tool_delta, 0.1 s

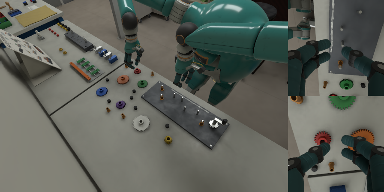R -112 550 649, -7 100 -7, -70 -10 -71, 17, tips 0 -18 146, 12 17 147, -12 16 146. L 122 505 450, 5 100 3, -70 6 -71, 17, tips 0 18 146, 12 -16 147, -12 -16 147. Base. Camera 639, -8 79 61, 99 10 0

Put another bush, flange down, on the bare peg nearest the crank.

R451493506500499500501t500500500i500501500m500501500 L449492505501499500501t500500500i500500500m500500500 B500500500
